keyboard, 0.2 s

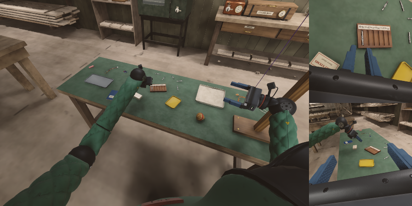R 373 457 490, -82 7 56, 55 -13 82, 110. L -53 634 760, 21 79 58, 97 -11 -20, 20. Camera 740, 0 74 67, 100 0 0

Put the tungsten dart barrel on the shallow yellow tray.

R> a1 L> d20 f24 w21 k5 q5 j3
